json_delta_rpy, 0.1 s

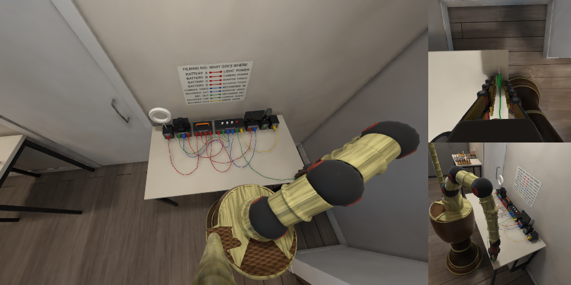R 246 -466 20, 0 -2 -100, -100 -2 0, 19. Base. Head -6 61. Camera 40 176 1052, 48 -5 -88, -11 -99 0

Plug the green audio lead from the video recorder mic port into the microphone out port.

{"arm": {"rotation": {"roll": -0.2, "pitch": 0.0, "yaw": 0.0}}}
